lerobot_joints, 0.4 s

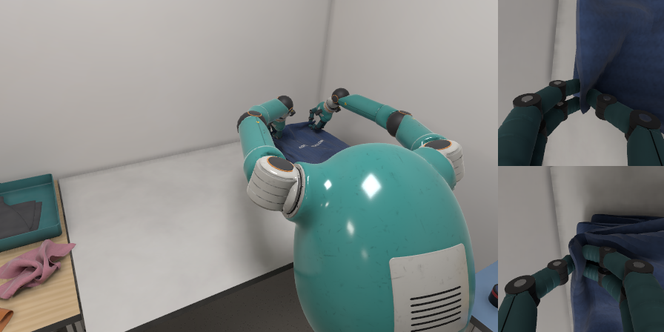R joints 100 47 -60 46 -106 52 9, 826 -239 920, 65 15 -74, -72 -17 -67, 2, tips 0 -11 145, 12 8 145, -12 7 146. L joints 116 22 -84 44 -112 55 -110, 780 -28 917, 65 -9 -75, -75 -26 -61, 1, tips 0 13 144, 12 -6 146, -12 -4 147. Torso joints 402. Base. Camera -564 496 1531, 84 -26 -48, -28 -96 3
{"right_j1.pos": 100.2, "right_j2.pos": 46.9, "right_j3.pos": -59.6, "right_j4.pos": 45.9, "right_j5.pos": -105.7, "right_j6.pos": 51.7, "right_j7.pos": 8.5, "right_grip.pos": 2, "right_thumb_x.pos": 0.0, "right_thumb_y.pos": -11.4, "right_thumb_z.pos": 145.2, "right_index_x.pos": 11.5, "right_index_y.pos": 8.1, "right_index_z.pos": 145.2, "right_middle_x.pos": -11.5, "right_middle_y.pos": 7.3, "right_middle_z.pos": 145.5, "left_j1.pos": 115.9, "left_j2.pos": 21.9, "left_j3.pos": -83.5, "left_j4.pos": 44.1, "left_j5.pos": -112.1, "left_j6.pos": 54.7, "left_j7.pos": -109.5, "left_grip.pos": 1, "left_thumb_x.pos": 0.0, "left_thumb_y.pos": 13.0, "left_thumb_z.pos": 144.2, "left_index_x.pos": 11.5, "left_index_y.pos": -5.8, "left_index_z.pos": 146.3, "left_middle_x.pos": -11.5, "left_middle_y.pos": -4.3, "left_middle_z.pos": 146.9, "t1.pos": 402.5, "forward.pos": 0.0, "left.pos": 0.0, "turn_left.pos": 0.0}

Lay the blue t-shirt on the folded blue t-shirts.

{"right_j1.pos": 100.3, "right_j2.pos": 43.0, "right_j3.pos": -59.2, "right_j4.pos": 38.8, "right_j5.pos": -105.1, "right_j6.pos": 48.5, "right_j7.pos": 4.6, "right_grip.pos": 0, "right_thumb_x.pos": 0.0, "right_thumb_y.pos": 18.9, "right_thumb_z.pos": 126.1, "right_index_x.pos": 11.5, "right_index_y.pos": -14.8, "right_index_z.pos": 133.5, "right_middle_x.pos": -11.5, "right_middle_y.pos": -15.3, "right_middle_z.pos": 133.6, "left_j1.pos": 114.4, "left_j2.pos": 19.5, "left_j3.pos": -83.4, "left_j4.pos": 38.3, "left_j5.pos": -112.3, "left_j6.pos": 51.0, "left_j7.pos": -112.2, "left_grip.pos": 0, "left_thumb_x.pos": 0.0, "left_thumb_y.pos": -16.8, "left_thumb_z.pos": 126.9, "left_index_x.pos": 11.5, "left_index_y.pos": 18.0, "left_index_z.pos": 132.6, "left_middle_x.pos": -11.5, "left_middle_y.pos": 21.0, "left_middle_z.pos": 132.1, "t1.pos": 402.5, "forward.pos": 0.2, "left.pos": 0.0, "turn_left.pos": 0.0}
